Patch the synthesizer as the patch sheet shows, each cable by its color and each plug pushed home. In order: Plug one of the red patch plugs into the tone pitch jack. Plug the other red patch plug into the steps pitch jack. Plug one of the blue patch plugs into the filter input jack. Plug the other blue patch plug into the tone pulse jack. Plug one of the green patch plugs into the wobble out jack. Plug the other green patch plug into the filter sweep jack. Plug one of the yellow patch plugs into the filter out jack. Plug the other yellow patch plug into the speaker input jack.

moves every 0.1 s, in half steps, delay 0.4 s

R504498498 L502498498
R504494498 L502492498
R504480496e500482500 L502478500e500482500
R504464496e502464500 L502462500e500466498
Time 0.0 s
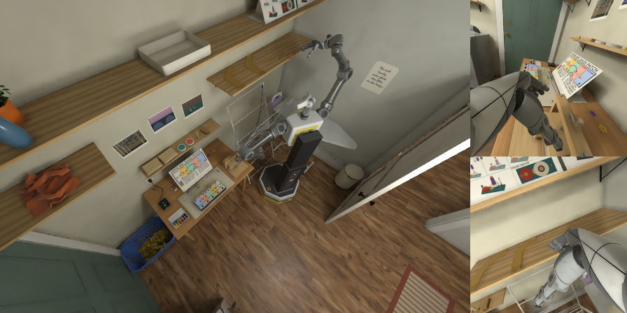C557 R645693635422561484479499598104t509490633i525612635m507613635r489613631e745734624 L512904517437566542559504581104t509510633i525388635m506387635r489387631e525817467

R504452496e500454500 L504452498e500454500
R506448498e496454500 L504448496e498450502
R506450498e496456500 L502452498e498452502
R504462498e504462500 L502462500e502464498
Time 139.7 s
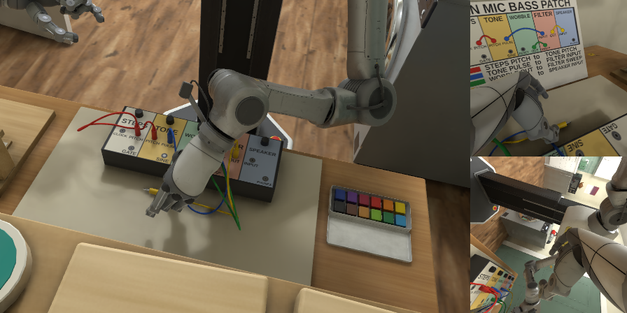C551 R440622422585535460543499590039t513513628i516589630m506547580r489544572e363612499 L479665358452587512523500597042t512489631i516409632m506453580r489457571e583650419

L499510502t500499498i500501498
L498508499t500497500i500502500
L498506499t501490499i501510499m500500498r500499498
L498508499t502478497i502520497m501500497r500500497
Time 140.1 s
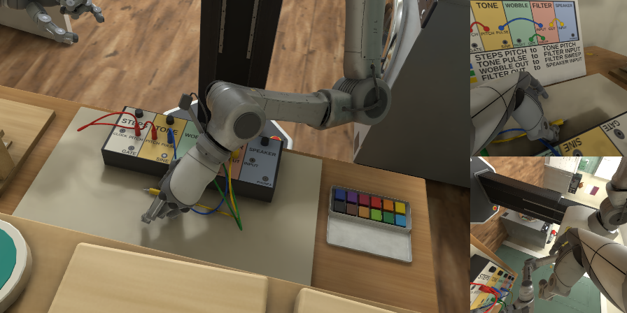C551 R440622422585535460543499590039t513513628i516589630m506547580r489544572e363612499 L478670358449585512523500597042t512489631i516409632m506453580r489457571e583652422

L498510499t502474495i502522495m501500496r500500497
L500512497t503470492i503522493m500500497r500500497
L500508500t499510499i499491497m500500503r500500503
Lt498515494i498484497m500500502
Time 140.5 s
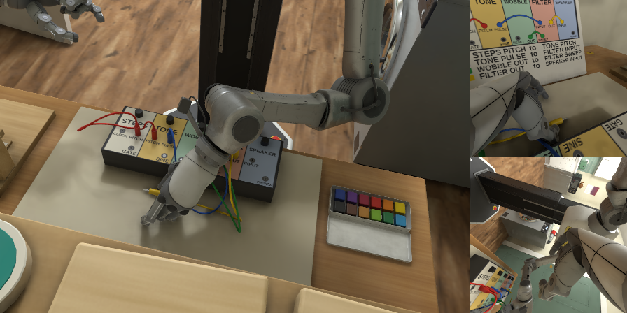C551 R440622422585535460543500591039t513513628i516589630m506547580r489544572e364612499 L477671358449585513523500597037t513488630i517416631m506453579r489456570e582652422

Lt497523496i497482499m500500502
Lt499508496i499495498m500499502
L502500501t500501500
Lt500496501
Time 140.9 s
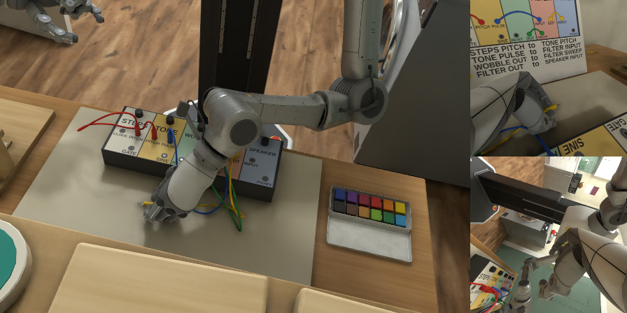C551 R440623422585535460543499590039t513513628i516589630m506547580r489544572e363612499 L477673358449585513523500597002t517463624i519435625m507454576r489457568e582653423

hold
Li500501500
Lt500496500i500503500
L502500501t500496500i501505499m500500499r500500499
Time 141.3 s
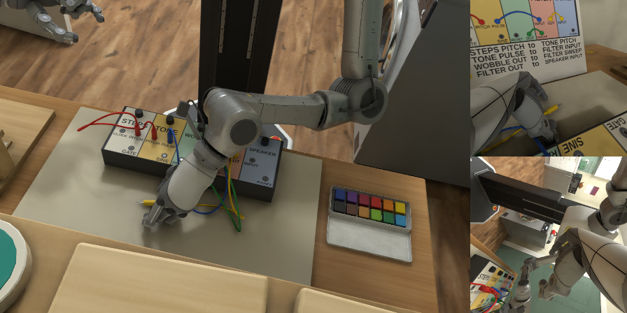C551 R440622422585535460543499590039t513513628i516589630m506547580r489544572e363612499 L477673358449585512523500597030t514482621i517419623m507453580r489457571e582653423

Lt500500501i500501500m500501500r500500501
Lt500499501
Li500499501m500500501r500500501
Lt500499500i500501500
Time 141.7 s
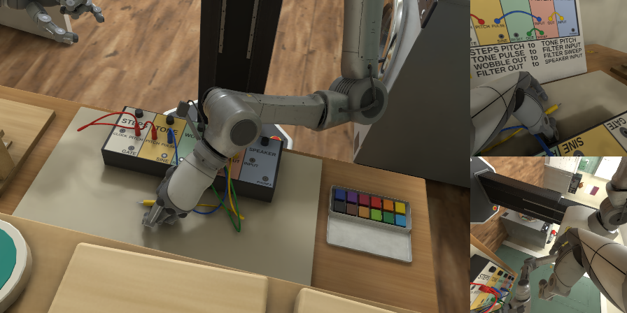C551 R440622422585535460543499590039t513513628i516589630m506547580r489544572e363612499 L477674358449585512523500597024t515477622i517422623m507453580r489457571e582653423

Li500501500
Lt500495499i500505499m500500499r500500498
Lt501489498i502510497m500500496r500500497
Lt501484496i502515495r500500497
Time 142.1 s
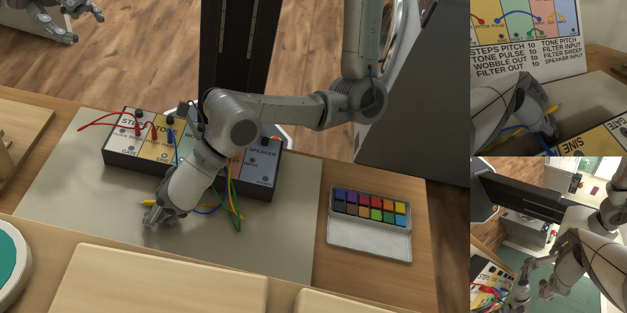C551 R440622422585535460543499591039t513513628i516589630m506547580r489544572e363612499 L477674358449585512523500597022t515476622i517423623m507453581r489457572e582653423

Lt500502501i500498502m500500501r500500501
Lt499504502i499495503
hold
Lt500499501i500501501
Lt500498500i500502500
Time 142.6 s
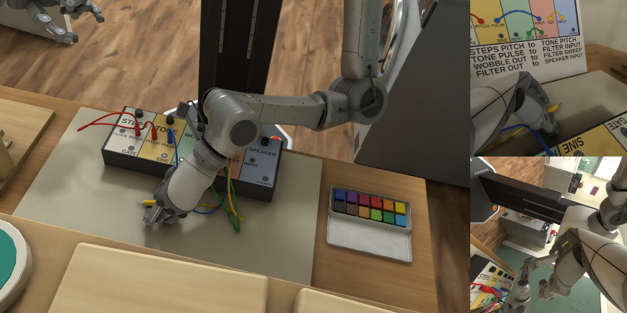C551 R440622422585535460543499590039t513513628i516589630m506547580r489544572e363612499 L477674358449585512523500597004t517464620i519435620m507453577r489457569e582653423

L504498501t500491498i501509497m500500498r500500498
Lt500498500i500502500m499500500r500500501
Lt500494499i501505499m500500499r500500499
Lt500502501i500498502m500500501r500500501
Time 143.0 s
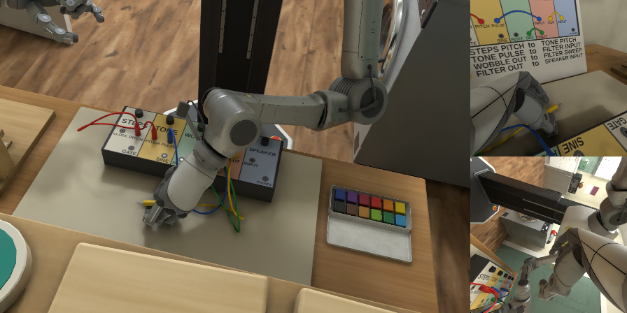C551 R440622422585535460543499591039t513513628i516589630m506547580r489544572e363612499 L477674358449585512523500597013t516470622i518428624m507453580r489457571e582653423

Lm500500501
hold
hold
Lt500501500
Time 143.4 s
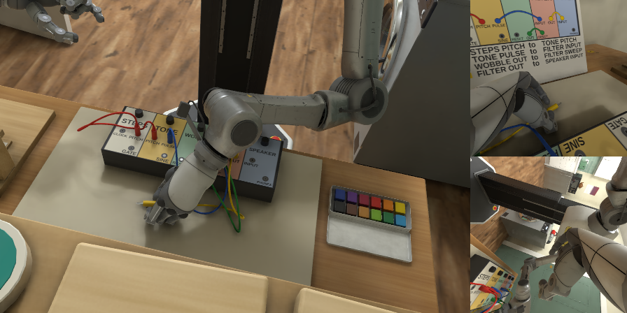C551 R440622422585535460543499590039t513513628i516589630m506547580r489544572e363612499 L477674358449585512523500597005t517464622i519434623m507453579r489457571e582653423

hold
hold
hold
L500498503504490498500
